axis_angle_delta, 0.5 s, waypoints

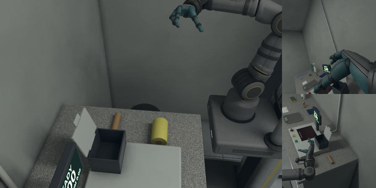R 331 67 426, -23 94 -26, 86 32 40, 79, tips 13 -10 103, 16 89 104, 3 73 104. Camera 396 796 802, 9 -72 -68, -99 -11 -1

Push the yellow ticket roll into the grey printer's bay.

position: 0.0 0.1 0.0; rotation: 0.13 0.98 -0.11 0.1; gripper: 6.1; thumb: 0.0 0.0 0.0; index: -0.2 0.0 0.0; middle: 0.2 -3.8 -4.0
